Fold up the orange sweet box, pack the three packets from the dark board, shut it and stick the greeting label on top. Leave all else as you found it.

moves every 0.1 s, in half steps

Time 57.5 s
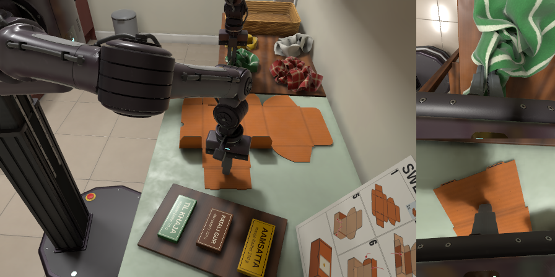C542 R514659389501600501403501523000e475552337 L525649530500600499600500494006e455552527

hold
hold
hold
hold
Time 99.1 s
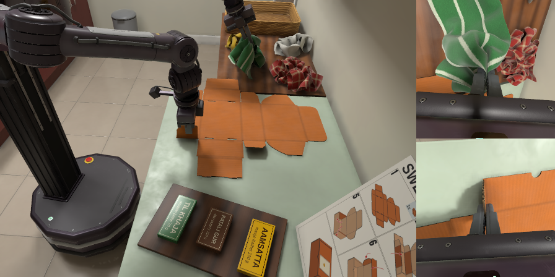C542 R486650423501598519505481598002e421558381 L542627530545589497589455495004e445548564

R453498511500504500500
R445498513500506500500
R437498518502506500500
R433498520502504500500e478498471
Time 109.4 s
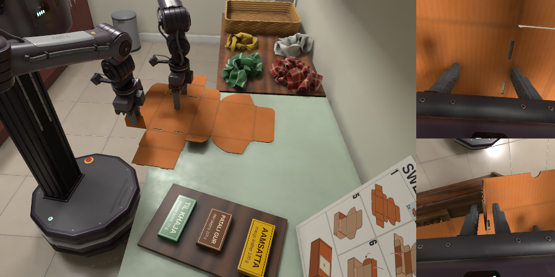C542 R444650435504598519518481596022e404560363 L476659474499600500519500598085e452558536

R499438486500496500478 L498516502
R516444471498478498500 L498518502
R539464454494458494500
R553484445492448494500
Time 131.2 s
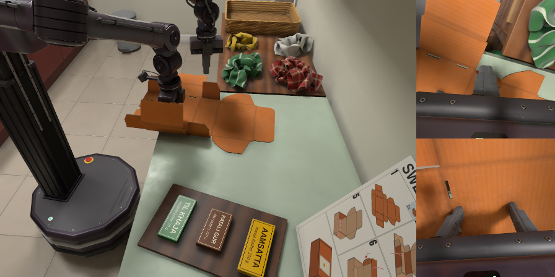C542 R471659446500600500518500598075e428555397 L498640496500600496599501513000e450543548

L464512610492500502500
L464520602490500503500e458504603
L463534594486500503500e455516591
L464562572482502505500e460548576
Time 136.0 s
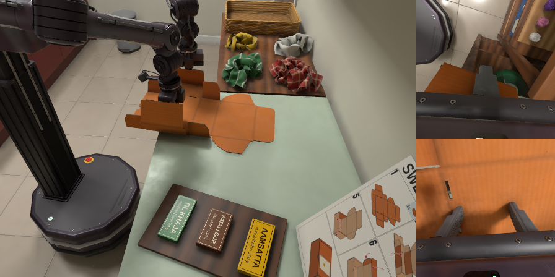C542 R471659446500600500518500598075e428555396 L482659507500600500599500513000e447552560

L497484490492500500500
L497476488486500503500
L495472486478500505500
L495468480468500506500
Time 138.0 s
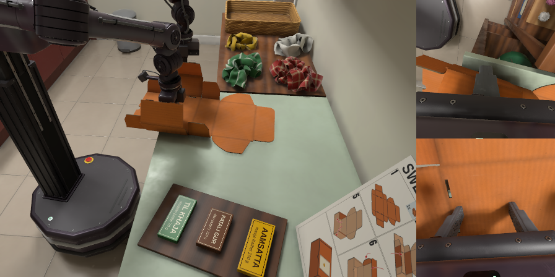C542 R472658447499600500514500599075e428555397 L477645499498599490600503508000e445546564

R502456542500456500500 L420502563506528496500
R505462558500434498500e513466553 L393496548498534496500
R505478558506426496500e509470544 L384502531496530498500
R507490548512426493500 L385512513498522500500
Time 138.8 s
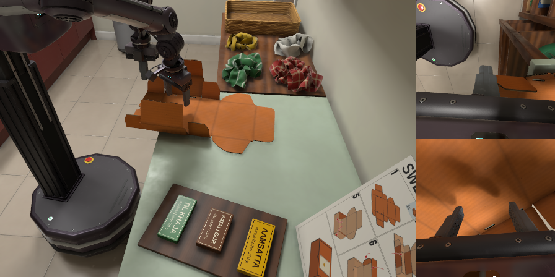C542 R475651466504599515425493565075e430546405 L440651499498599490598500482000e441548572

R502508530531434478500 L503508454
R502512526537442476500e487518447
R499522520533456478500e490524459
R499528514523470483500e494534474
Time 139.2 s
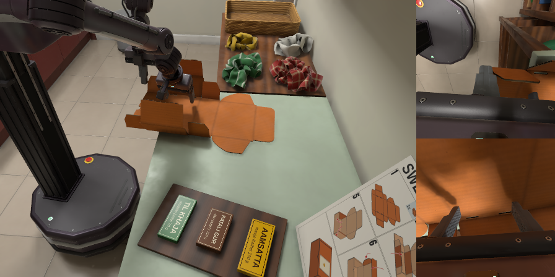C542 R476655472508591540403497525085e427549396 L441652493498599490598500482000e444549566

R500524506512484491500e499528490 L498500500
R500516500e502518500
R498514498502500500500e502512502
R496516498
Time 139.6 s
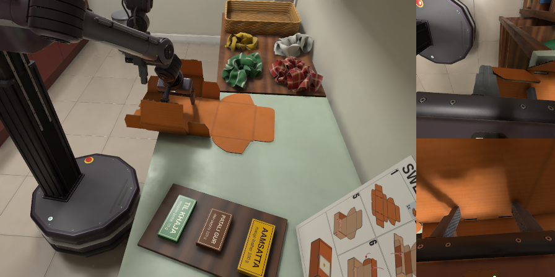C542 R476658473509588547402500518085e427552395 L441652493498599490598500482000e444549566

hold
hold
hold
hold
hold
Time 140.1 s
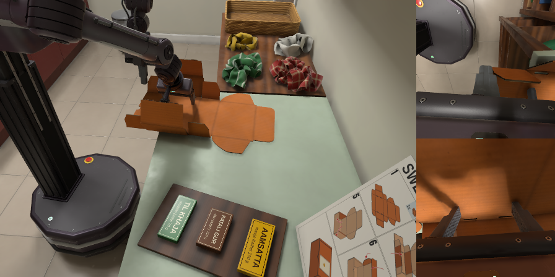C542 R476658473509588547402500518085e427553395 L441652493498599490598500482000e444549566

L502500500
hold
hold
hold
R496518498 L510494497
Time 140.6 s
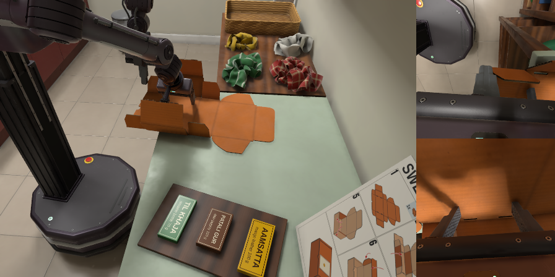C542 R476658473509588547402500518085e427553395 L441652493498599490598500482000e444550566

R496520498 L522490495
L526480494
L532472494500500498500
L536472492502500498500
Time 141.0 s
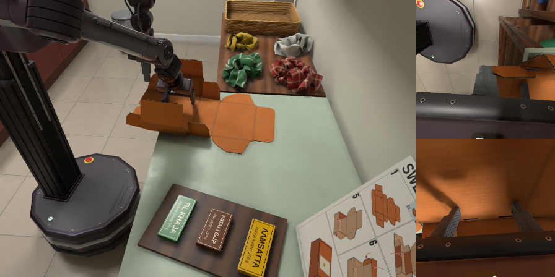C542 R476658473509588547402500518085e427553395 L445648493497599490598501481000e444547566

L539474490506500496500
L541478488508498494500
L543482487510498495500e512476465
L543486483508500496500
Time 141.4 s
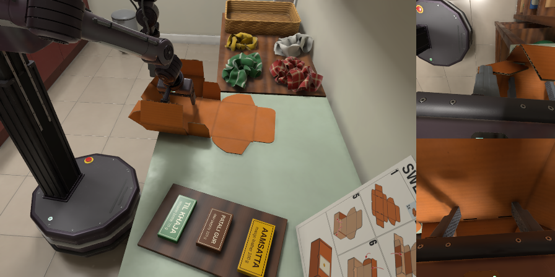C542 R477658473509588547402500519085e427553395 L452642491498600496598501481000e446543560

L543492481506500496500
L539498482504498498500
L537502482
L535508484500500498500
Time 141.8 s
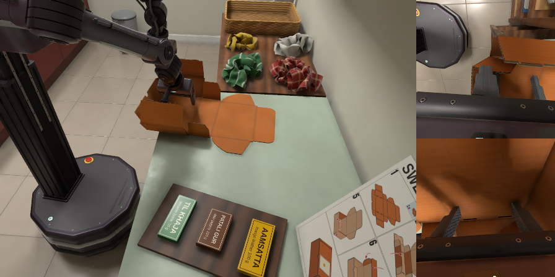C542 R477658473509588547402500519085e427553395 L460640487499600500598501482000e448541553

L533510486
L525512488
L519514491
L510510493
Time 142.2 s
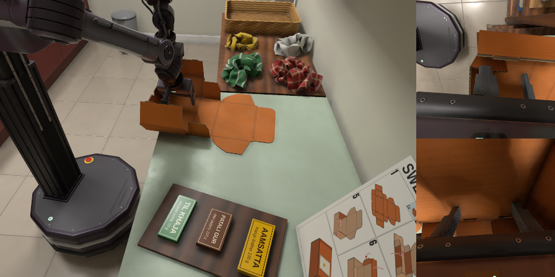C542 R477658473509588547402500519085e427553395 L466641485500600500598500482000e449542550

hold
hold
hold
R495472482496500500460
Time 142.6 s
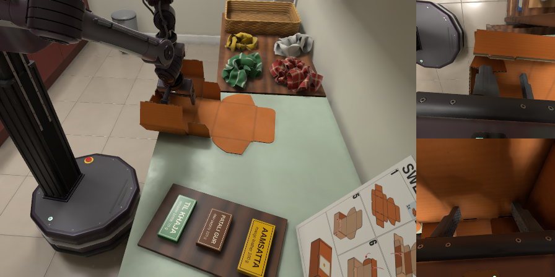C542 R477658473509588547402500519085e427553395 L467642485500600500598500482000e449542549

R494424466496500500460
R486392459500500498460e467426452 L496506500
R459400458500500500460
R427436484500500500473
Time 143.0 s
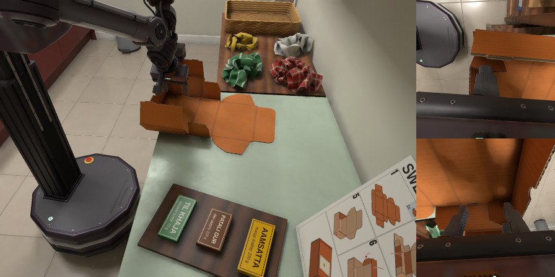C542 R473639464510588546402501519053e420539384 L467642485500600500598500482000e449542550

R405478514
R430520532e502508500
R470552538e526526529
R494568538500500502500
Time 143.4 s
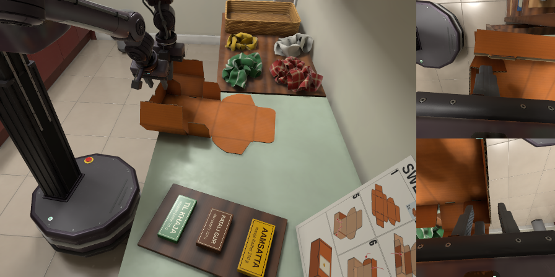C542 R458641470510588546402501519040e419540383 L467642485500600500598500482000e449542550

R502564534500500502460
R501536520
R498510506
hold
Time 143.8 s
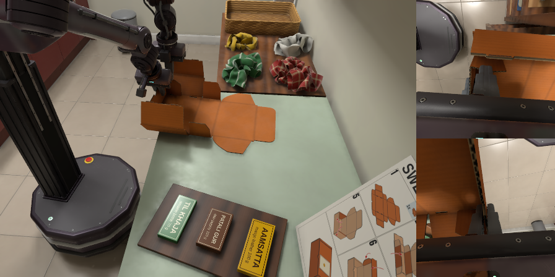C542 R459650475509589546402500519003e423546388 L467642484500600500598500482000e449542550

hold
hold
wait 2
R494498500 L520480495
R490496501 L549460489
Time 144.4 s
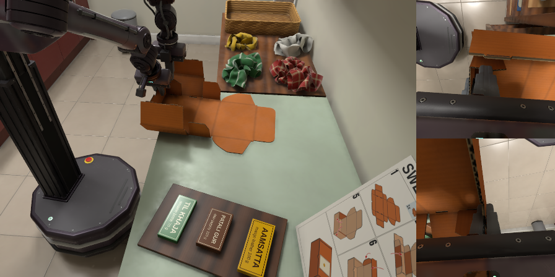C542 R459650475509589546402500519003e423546387 L469640484500600500598500482000e449541549

R484498501 L577466483e504482462
R484500503 L593488483
R484500503 L601496480
R484500503 L599500482
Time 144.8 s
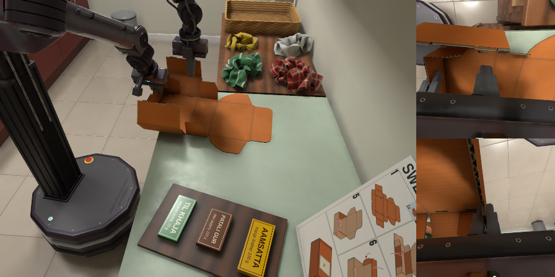C542 R457650475510589546402501519003e423546387 L486636481499600500598500482000e451540539

R484500501 L593510488496500500500
R484500501 L584522497490500501500
R484500503 L565540508486500501500
R486500505 L541552516486502501500
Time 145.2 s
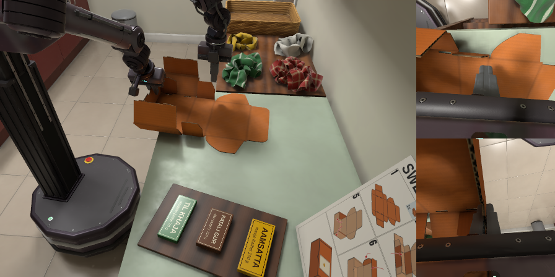C542 R453650475509589546402501519003e422546386 L508641479498600494598501481000e452547528

R484500505 L513558513
R484500503e502498506 L492556508496500498500
R490500501 L488534503
hold
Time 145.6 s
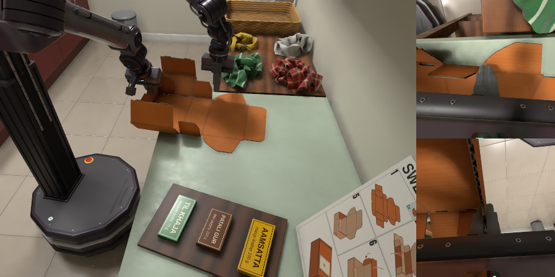C542 R451650476509589546402501519003e422545386 L509652481498599489598500481000e452554529

L496498500
hold
hold
B503495503
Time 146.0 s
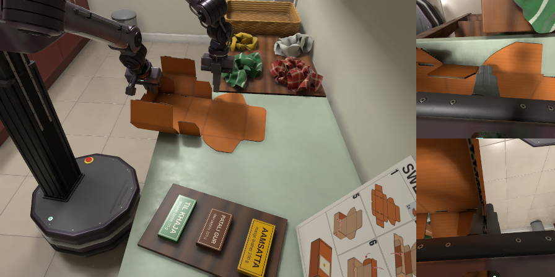C542 R451650476509589546402501519003e422545386 L509652481498599489598500481000e452554529

B508486507
B513476512
B518467516
B523459520
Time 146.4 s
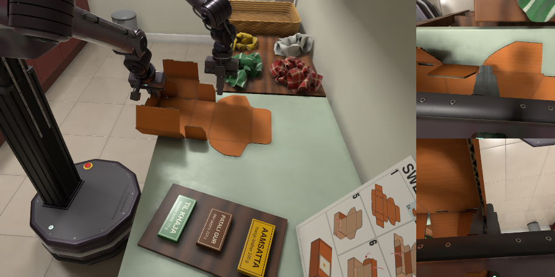C542 R455650470508589546401500515003e429545378 L512652476498599489599500484000e454554522

R498500496 B528452524
B530448527
B531446528
B532445528
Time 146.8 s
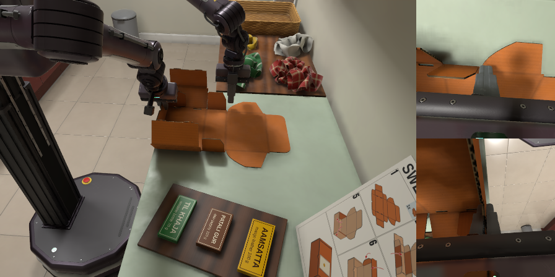C542 R464650453504589546400500508003e446545361 L521652465499599489600500492000e460554506

B532445528
B531447527
B528452525
B525458522
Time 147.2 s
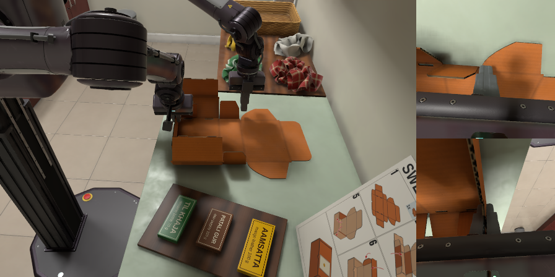C542 R477650435499589546400500498003e465545344 L533652452500599490600500501000e467554490

B521464518
B516472514
B510481510
B505491505
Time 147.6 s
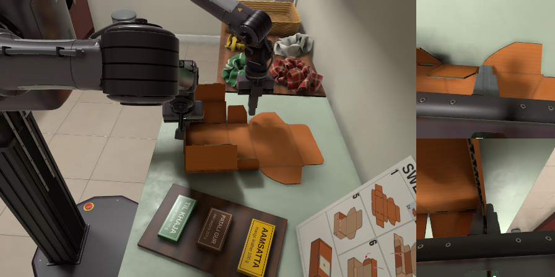C542 R483650428498589546400500494003e476545335 L538652447500599490600500505000e471554481

hold
hold
hold
hold
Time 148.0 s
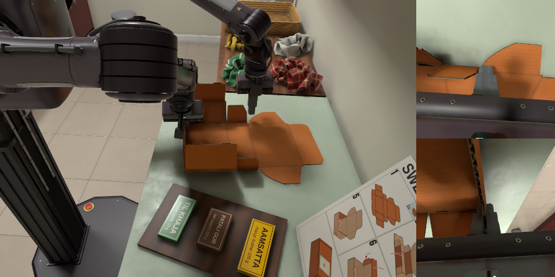C542 R483650429498589546400501495003e477545335 L538652448501599489600500505000e471554481

hold
hold
hold
hold
R498502500500500500500 L486498497
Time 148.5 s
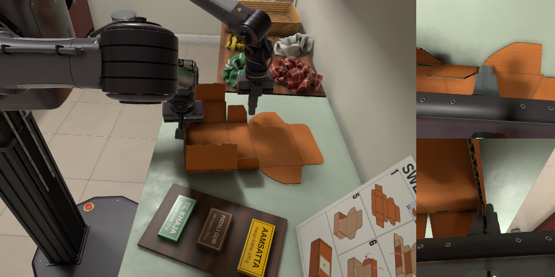C542 R483650429498589546400500494003e477545335 L538652448500599489600500505000e471554481

R498508500 L476498495
R498510500 L472488496
R498512500 L466478496502500500500
L460474494504500498500
